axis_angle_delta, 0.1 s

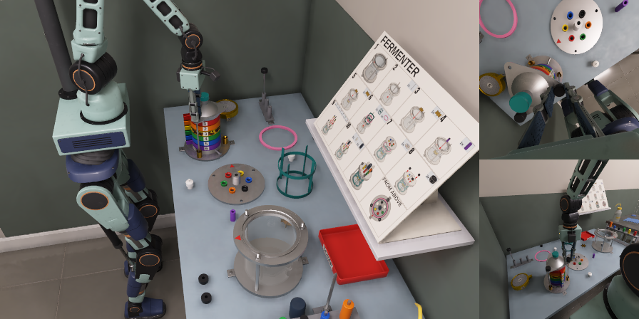R 328 3 207, 0 0 -100, -37 -93 0, 25. Base. Camera 235 -1204 1065, 15 73 -67, 98 -20 0

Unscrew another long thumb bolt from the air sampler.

position: 0.0 0.1 0.0; rotation: -0.07 -0.09 0.99 1.1; gripper: 0.0
base: 0.0 0.0 0.0
